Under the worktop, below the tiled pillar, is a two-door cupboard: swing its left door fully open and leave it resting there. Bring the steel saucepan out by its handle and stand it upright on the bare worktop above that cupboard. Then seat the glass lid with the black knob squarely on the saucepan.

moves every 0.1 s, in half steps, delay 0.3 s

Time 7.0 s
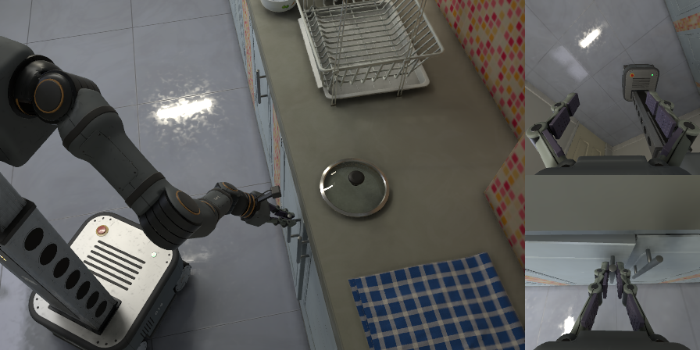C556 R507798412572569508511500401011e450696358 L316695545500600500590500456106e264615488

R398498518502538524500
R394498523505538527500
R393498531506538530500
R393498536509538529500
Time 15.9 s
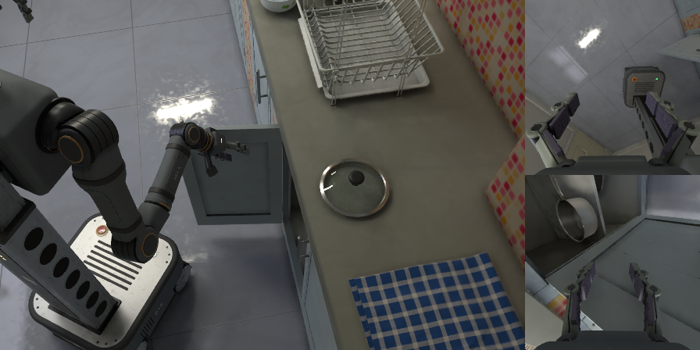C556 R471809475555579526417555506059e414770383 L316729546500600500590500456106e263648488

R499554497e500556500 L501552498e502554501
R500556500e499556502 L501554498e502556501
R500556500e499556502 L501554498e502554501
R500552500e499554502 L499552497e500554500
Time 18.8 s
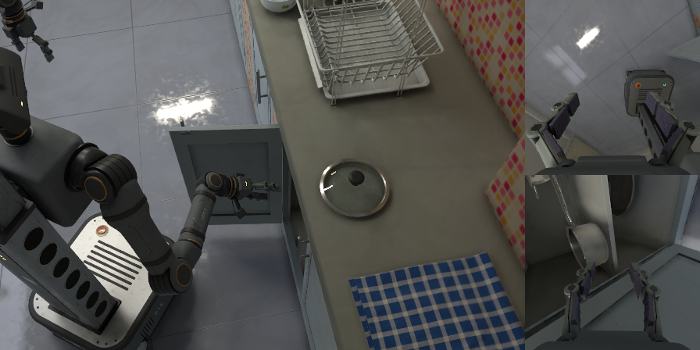C556 R501843458581555520444583504059e436792370 L316764545500600500590500456106e264684487

R609478429492498463500
R598480436493498468500
R577482447494498476500
R556486459496498482500
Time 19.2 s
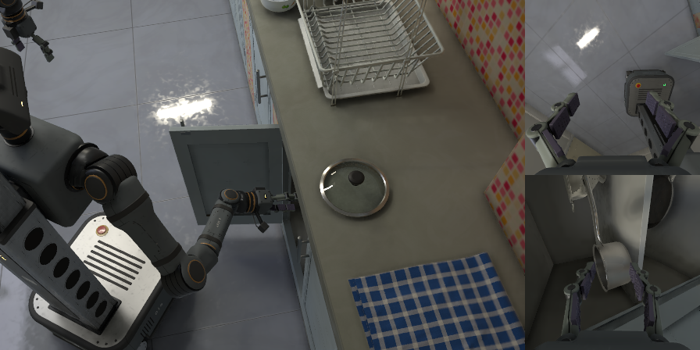C556 R518841448591537519462593501059e443785367 L316764545500600500590500456106e264684487

R533488474
R519492483
R507496492499500497500
hold
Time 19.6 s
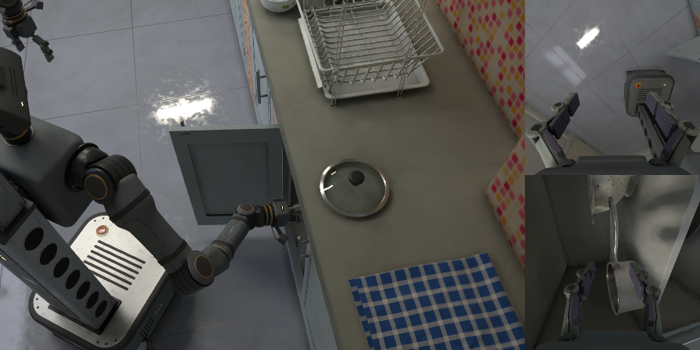C556 R533838438595523520478597496059e448780367 L316764545500600500590500456106e264684487

hold
hold
R512504502502502494500
R526510505503502491500
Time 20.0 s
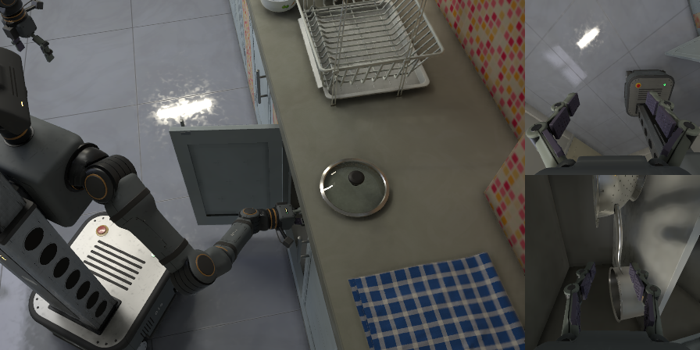C556 R535838437596521520479598496059e449779367 L316764545500600500590500456106e264684487

R542520509505504487500
R551528512505504485500
R555532514504506484500 L498500499
R557532512502506484500
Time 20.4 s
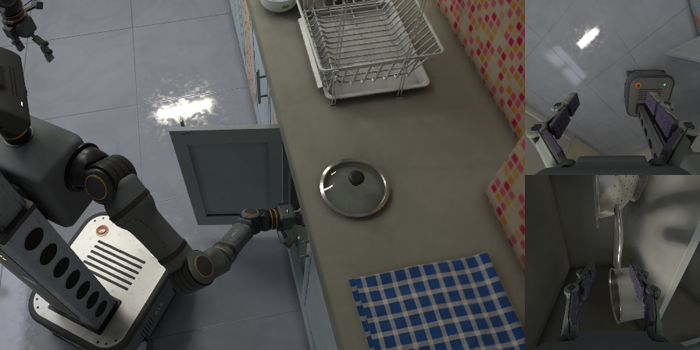C556 R538839437596518519483598497059e446785370 L316764545500600500590500456106e264684487

R557526508501504485500
R558520504501504485500
R557514502502504488500
R555508501502502490500
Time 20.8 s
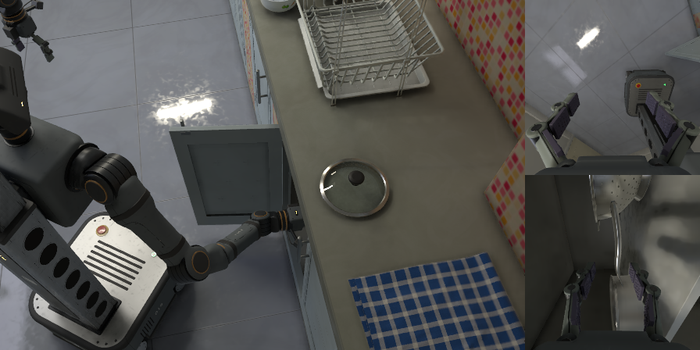C556 R546843439598510517490600499059e443794380 L316764545500600500590500456106e264684487

R549506501501502492500
R538502501
R525502501
R513500500
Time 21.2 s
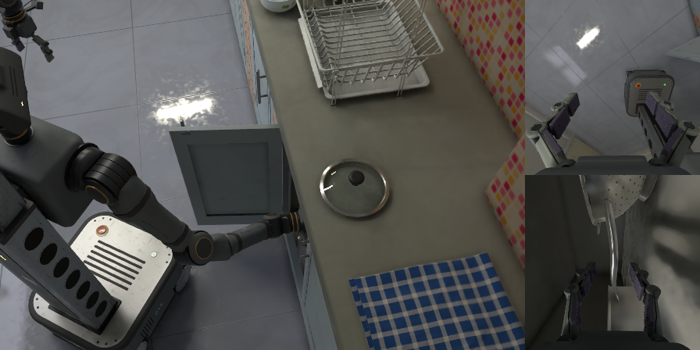C556 R557846440599501515499600500059e445798397 L316764545500600500590500456106e263684487

hold
hold
hold
R500498500500500500460
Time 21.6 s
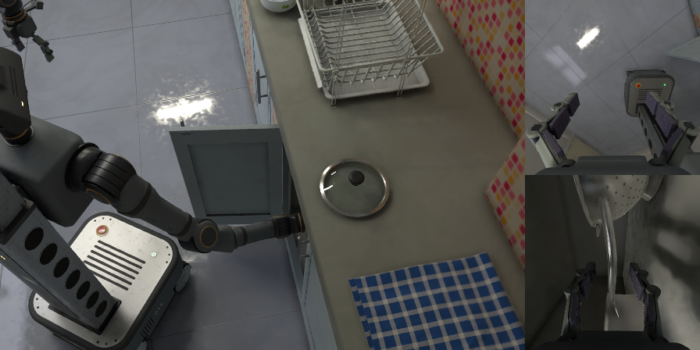C556 R561847440599500515500600500059e447798402 L316764545500600500590500456106e263684487

R500498500500500500460
R500498500500500500460
R498498499500500500460
R499498497500500500462
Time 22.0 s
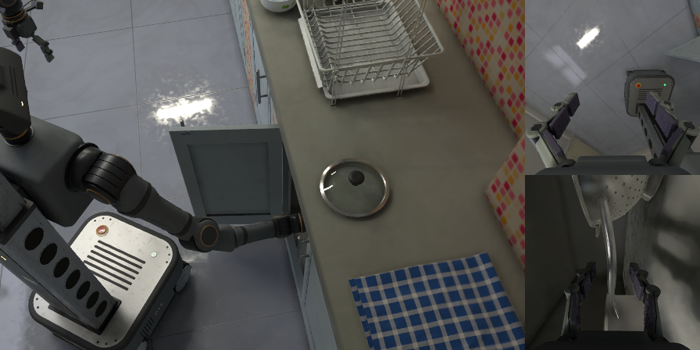C556 R561847440599500515500600500051e447798402 L316764545500600500590500456106e263684487

hold
hold
hold
R498498499
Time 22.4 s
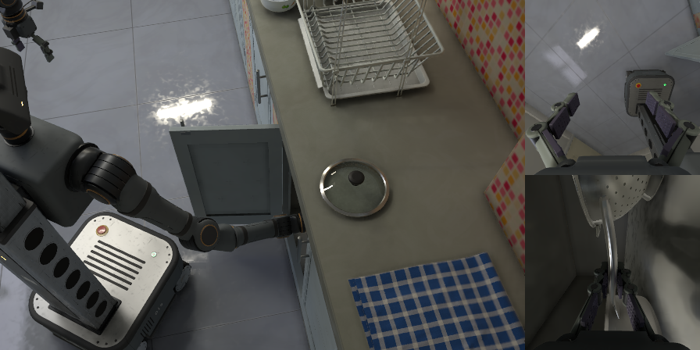C556 R561847440599500515500600500012e447798402 L316764545500600500590500456106e264684487

R498488499
R494476498
R481464499
R465458502503502499500
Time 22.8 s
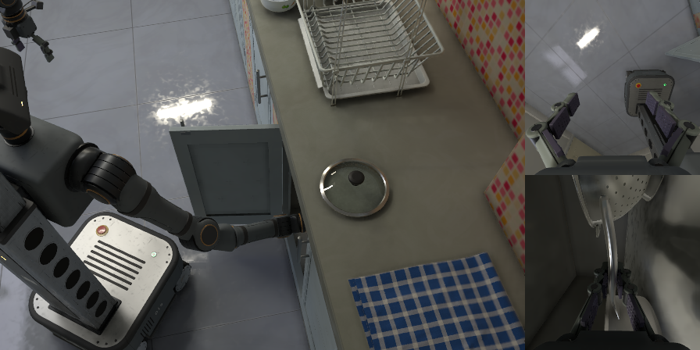C556 R561847440599500514500600499011e447798402 L316764546500600500590500456106e264684488

R444464503504506499500
R429476502506512500500
R417484500506518500500
R411490498504524499500
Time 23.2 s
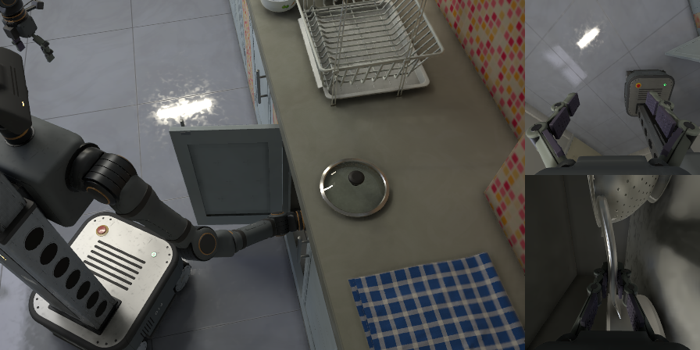C556 R557842440599500513500600498011e445797393 L316764545500600500590500456106e263684487

R407492494505532498500
R404494488505538498500
R400494472505540498500
R399492457505540498500
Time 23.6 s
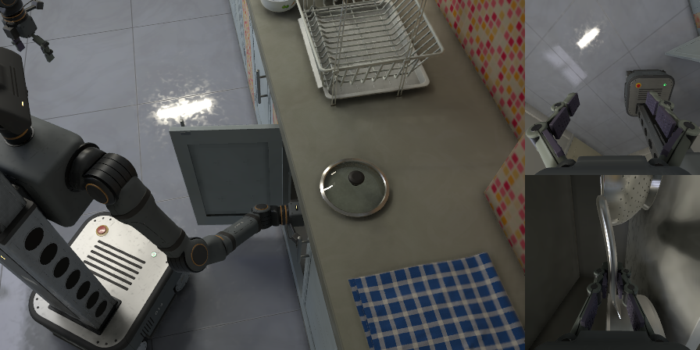C556 R543841440600501500499600497011e439800387 L316764545500600500590500456106e264684487

R399492433505532498500
R402494419506522496500
R395496415
R386496422506502496500
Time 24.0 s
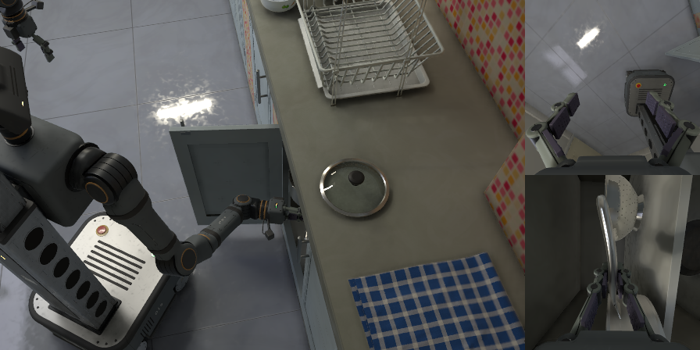C556 R526841434598501478499600498011e430804386 L316764546500600500590500456106e264684487

R374496442505494498500
R368494460503490497500
R368494475503486497500
R378494485504484495500
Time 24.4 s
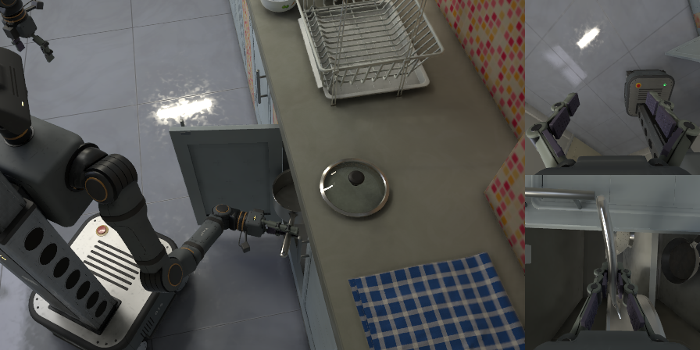C556 R508841421597501476498600499011e421800372 L316764545500600500590500456106e264684488

R401494492506484496500
R426496494506486496500
R455496496
R475496499503496497500
